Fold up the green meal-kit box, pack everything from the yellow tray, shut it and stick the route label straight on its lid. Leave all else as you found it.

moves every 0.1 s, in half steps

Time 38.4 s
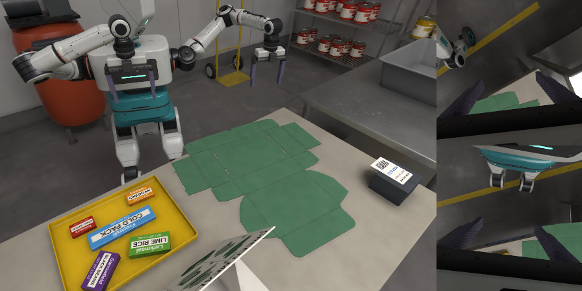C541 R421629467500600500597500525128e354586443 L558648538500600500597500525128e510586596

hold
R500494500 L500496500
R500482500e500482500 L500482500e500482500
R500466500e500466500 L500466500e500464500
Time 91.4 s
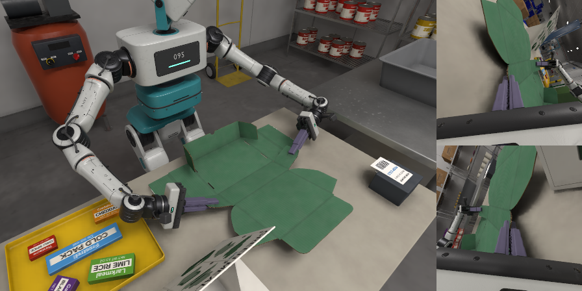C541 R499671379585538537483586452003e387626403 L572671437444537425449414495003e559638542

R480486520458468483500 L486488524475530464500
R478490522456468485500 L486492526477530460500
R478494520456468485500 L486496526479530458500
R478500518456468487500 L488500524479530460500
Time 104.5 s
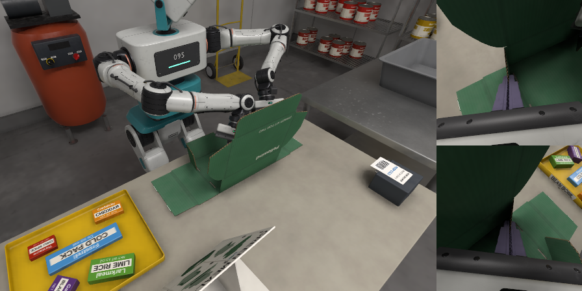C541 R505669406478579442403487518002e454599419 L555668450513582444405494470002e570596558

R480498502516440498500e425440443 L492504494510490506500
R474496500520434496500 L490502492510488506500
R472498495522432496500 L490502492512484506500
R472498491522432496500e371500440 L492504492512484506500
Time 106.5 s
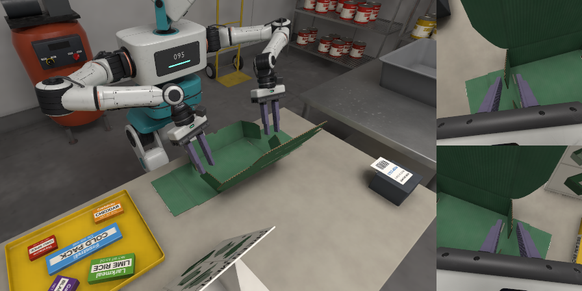C541 R491654400538589475435506425036e394586398 L553654450516589458412494453036e569588548

R430478485508518512500 L531478565514484506500
R410508480514520518540 L539508581522480510540e499494542
R406532480522518524526 L538532585530482515526e499500530
R414554482529514529524 L537552579536486521524e502512514
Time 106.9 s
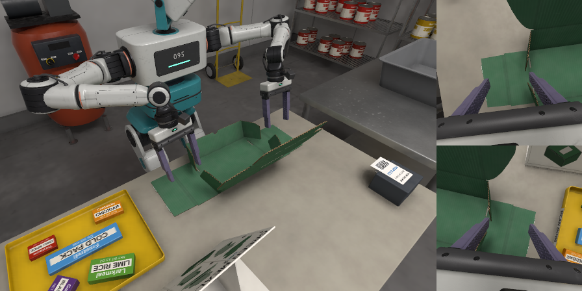C541 R471656396519597484423505436107e384585400 L562656468512597477420496440107e569586557

R430572489535506533500 L529572567539492529500e502516484
R450568493533500531500 L519568548536498527500e505520470
R476538498518500516500 L508536522520500514500e502510474
R494508500504500504500 Le500500490
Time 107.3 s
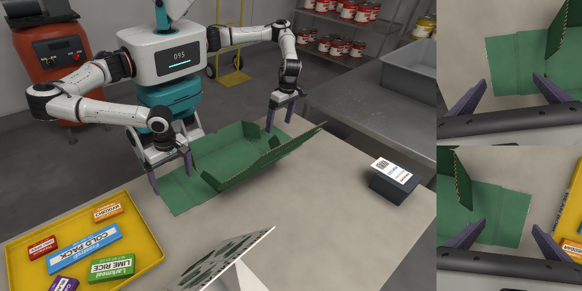C541 R462667395503600502422504438115e386589399 L565667477496600498422496438114e570590553

hold
hold
L502502500
hold
L502502500
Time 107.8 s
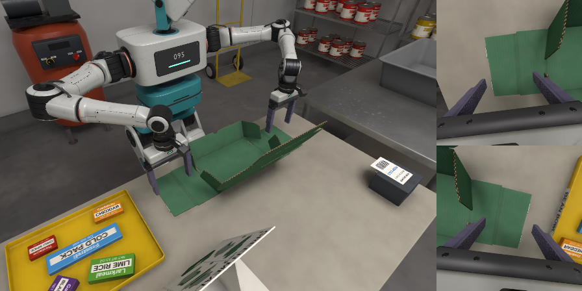C541 R462666395503600502422504438115e386590399 L565667477497600498422496438114e569590553

hold
hold
hold
R496500510500506500500 L512500492500506500500
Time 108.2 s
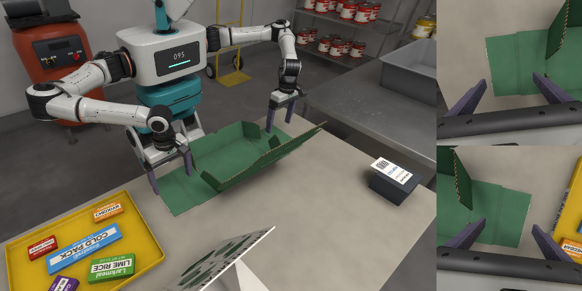C541 R462666395503600502421504438115e386590399 L566667477497600498422496438114e569590553

R494500520500510500500 L520500486500510500500
R496500514 L514500490
R498500504500502500500
hold
hold
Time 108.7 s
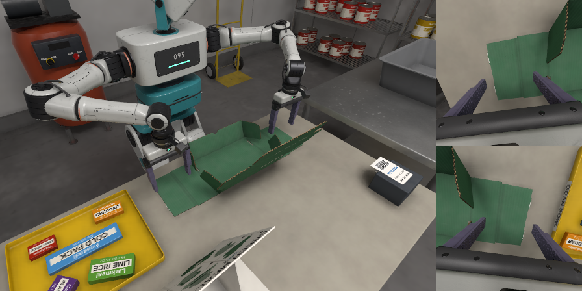C541 R461666398503600502419504442115e385590399 L569667475497600498419496441114e570590551

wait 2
L498498500
hold
L500498500500502500500
L500500500
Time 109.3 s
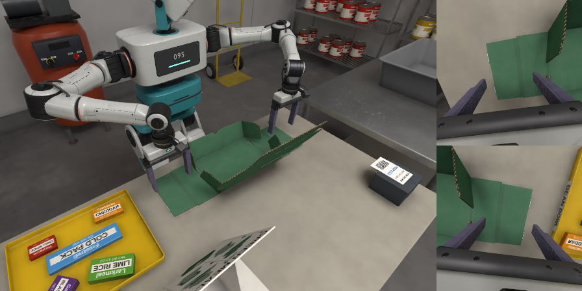C541 R461666397503600502419504442115e385590399 L568666475497600498419496442114e569590551

hold
hold
R500530500 L500530500
R500556500 L500556500
R502554500 L500554498
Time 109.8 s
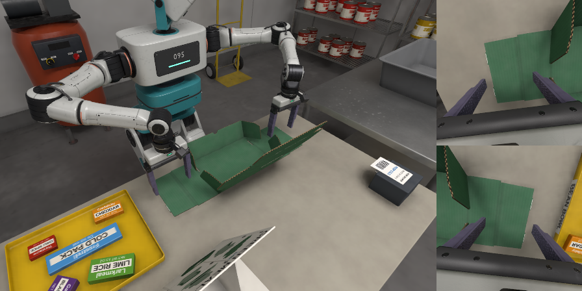C541 R461673398503600502419503442115e385592399 L568673475497600498419496442114e570593550

R502538500 L502538498
R498528500 L500528500500500498500
R500524500 L498524500
R506516504500500502500 L494514496
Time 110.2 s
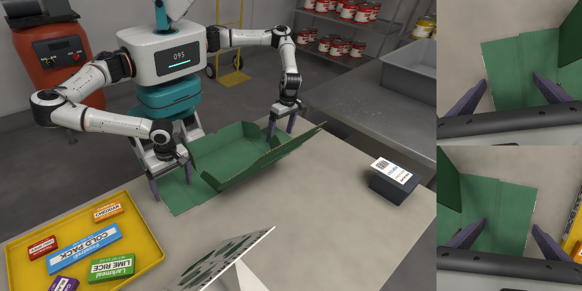C541 R461679397503600502419504442115e386595398 L568679475498600498419497442114e570595549

R512504508 L488506494
R512502508 L486502492
R510500506 L488502492
hold
